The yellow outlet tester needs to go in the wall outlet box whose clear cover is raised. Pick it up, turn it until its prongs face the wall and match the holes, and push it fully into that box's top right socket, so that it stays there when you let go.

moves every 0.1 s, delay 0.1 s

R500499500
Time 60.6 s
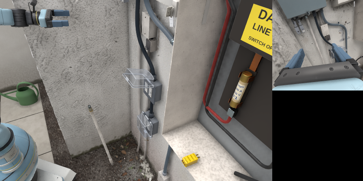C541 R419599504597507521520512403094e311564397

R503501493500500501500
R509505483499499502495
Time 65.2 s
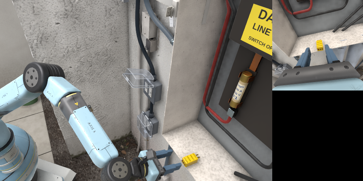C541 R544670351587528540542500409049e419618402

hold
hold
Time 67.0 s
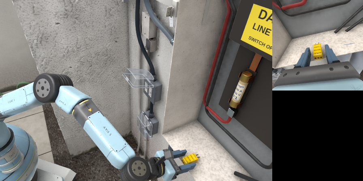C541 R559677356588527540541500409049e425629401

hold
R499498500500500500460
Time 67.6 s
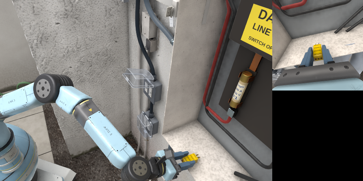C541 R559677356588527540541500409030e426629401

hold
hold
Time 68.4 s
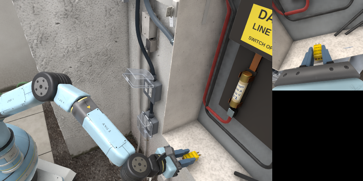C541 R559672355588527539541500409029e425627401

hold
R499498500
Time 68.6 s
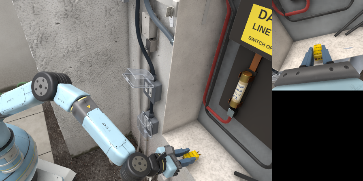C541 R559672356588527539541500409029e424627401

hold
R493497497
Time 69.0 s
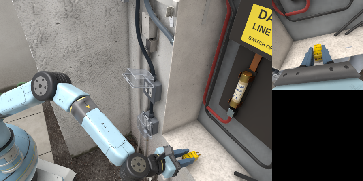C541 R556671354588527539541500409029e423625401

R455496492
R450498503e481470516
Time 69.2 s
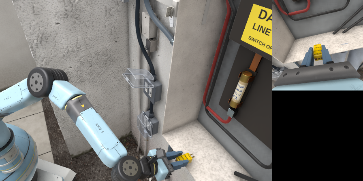C541 R547671352588527539541500409029e420619402

R450501518e480470523
R458505533500498501500e479472528
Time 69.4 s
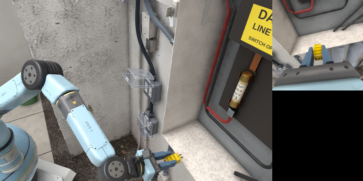C541 R539671353588527539541500409029e417616404

R466506543
R473508549
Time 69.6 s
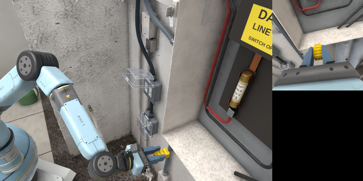C541 R529673363587527540542500409029e411607413

R476507552500499500500
R478508552
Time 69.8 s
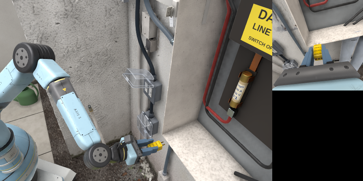C541 R523675373587527541542500409029e406602419

R479508553500498500500
R479508552e481487528
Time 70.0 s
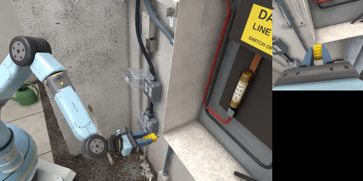C541 R520677381587527541542500409029e404600422

R479508552
R479508552500499500500
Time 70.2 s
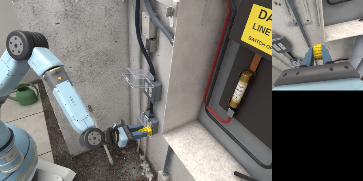C541 R514679395587527542544500410029e397596430

R478507551
R479508552500498500500
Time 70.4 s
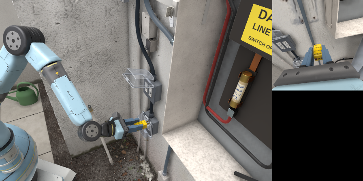C541 R509681406586527542544500410029e392593435

R479508552
R479508552e480493524
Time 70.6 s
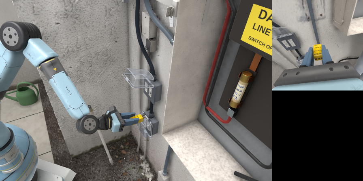C541 R504683417586527543545500411029e388591439

R478508552500499500500e480494525
R479509552e481495523
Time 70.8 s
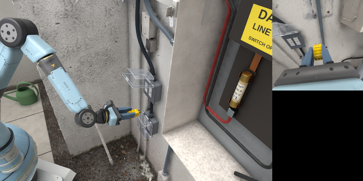C541 R501685425586527544545500411029e386590442

R479508551500499500500e481495521
R481508552e482497522
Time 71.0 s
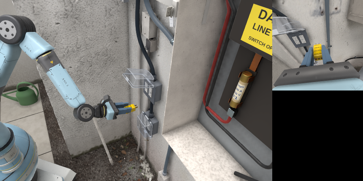C541 R495688438585527544546500411029e379589449

R486507553500498500500e485500523
R498507552
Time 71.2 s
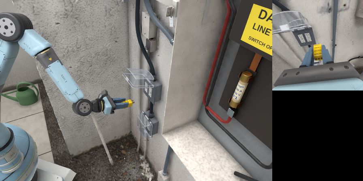C541 R491689449585527545547500412029e376588453

R513505548
R522503539
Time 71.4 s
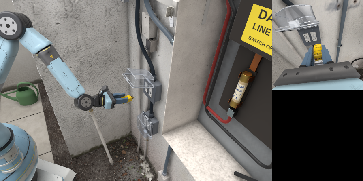C541 R493691460585527546547500412029e375591458

R522500525
R517499513
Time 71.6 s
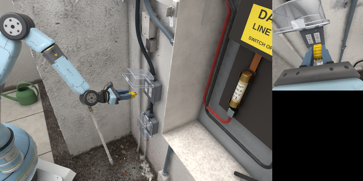C541 R498691466585527546547500412029e377593461

R511498506
R505499504
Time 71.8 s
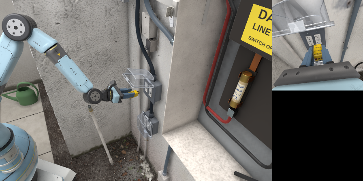C541 R500691467585527546547500412029e377594462

R502498502
R501498501
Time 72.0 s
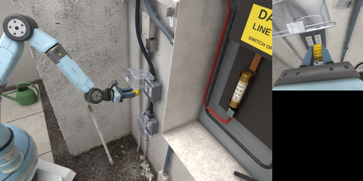C541 R501692468585527546547500412029e378594462

hold
R500499500
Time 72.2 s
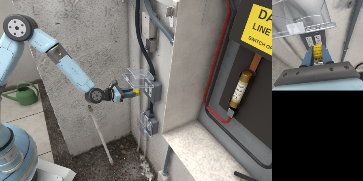C541 R502691468585527546547500412029e378594462

hold
hold
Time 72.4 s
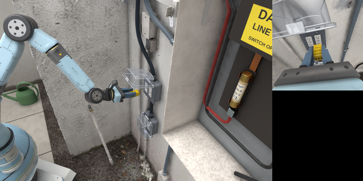C541 R502691468585527546547500412029e378595462

hold
R509500505
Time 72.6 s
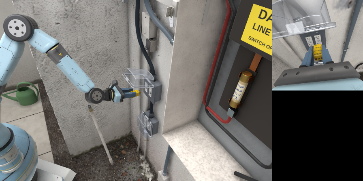C541 R502691468585527546547500412029e378595462

R518501508
R522501510500501500500
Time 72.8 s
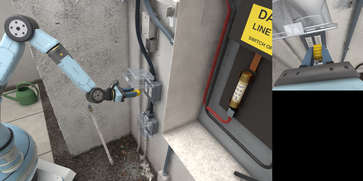C541 R504692470585527546548500412029e379595463

R521500509
R518500508
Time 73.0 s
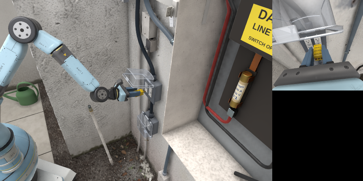C541 R509692472585527545547500412029e381598464

R515498506
R511498506
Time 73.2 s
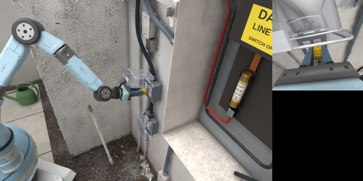C541 R513692474585527545547500412029e384600465

R509498505
R508498505
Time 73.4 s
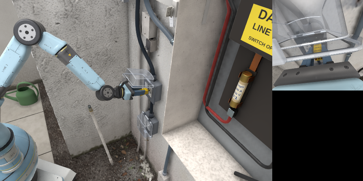C541 R515693475585527545547500412029e385601466

R507499504
R507499504
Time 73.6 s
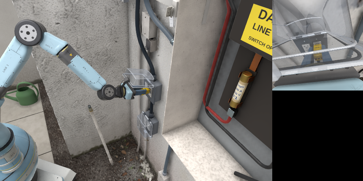C541 R517692476585527545547500412029e385602466

R507498504
R507498504
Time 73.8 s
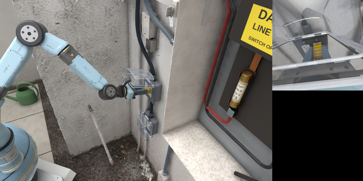C541 R519693477585527545547500412029e386603466

R509498505
R512499506
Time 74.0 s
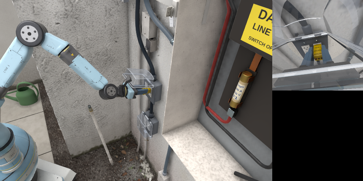C541 R519692477585528545547500412029e387603466

R514499508
R514499508
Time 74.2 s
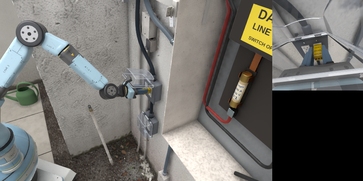C541 R519692477585528545547500412029e387603466

hold
hold
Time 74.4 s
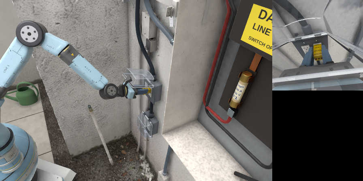C541 R519692477585528545547500412029e387603466

R510499506
R506499504
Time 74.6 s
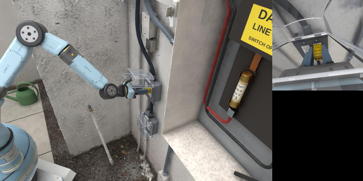C541 R519692477585528545547500412029e387603466

R502499502500500499500
R499499500
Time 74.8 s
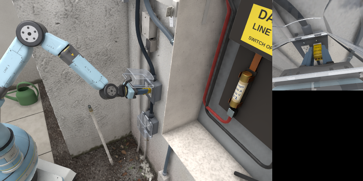C541 R519692477585528545547500412029e387603466

R498499499
hold
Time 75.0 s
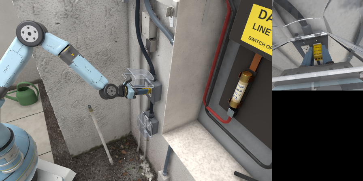C541 R519692477585528545547500412029e386603466

hold
R498499499500500499521
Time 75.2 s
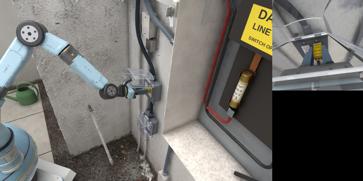C541 R519692477585528545547500412029e386603466

hold
hold
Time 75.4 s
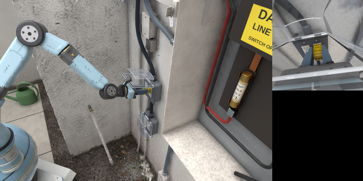C541 R519692477585528545547500412029e386603466

hold
R499498500
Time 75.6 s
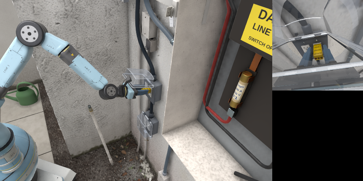C541 R519693477585528545547500412042e386603466

hold
R494498498
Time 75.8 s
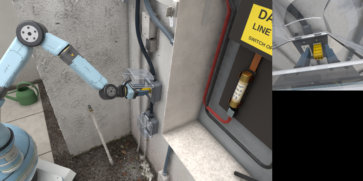C541 R519693476585527545547500412050e386603466

R485498493
R478498490
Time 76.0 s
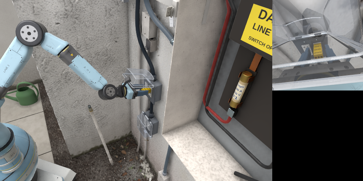C541 R516692475585527545547500412050e385602466

R475499489
R470499486
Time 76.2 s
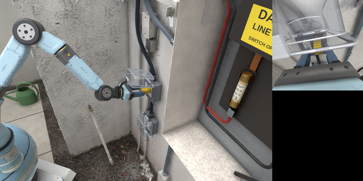C541 R511693473585527545547500412050e383599465

R464498481
R459498479
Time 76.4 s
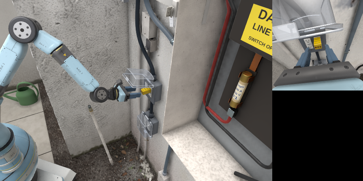C541 R503693468585527545547500412050e379596463

R456499479
R460499482
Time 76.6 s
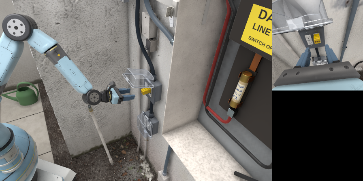C541 R497692465585527545547500412050e378594462

R469498485
R481499491
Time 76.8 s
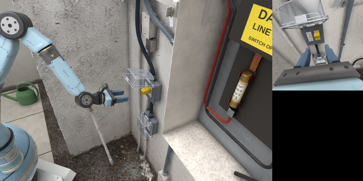C541 R487692460585527545547500412050e373589459

R491499496
hold
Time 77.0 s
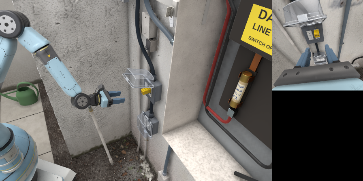C541 R486692459585527545547500412050e372589458

hold
hold
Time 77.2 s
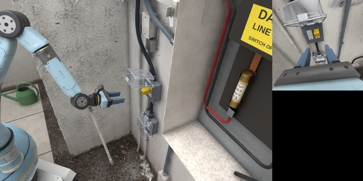C541 R485693459585527545547500412050e372588458

hold
hold
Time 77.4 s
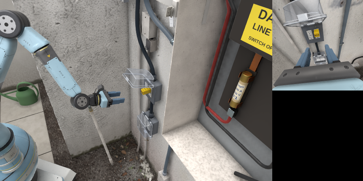C541 R485693459585527545547500412050e372588458

R500499500
hold
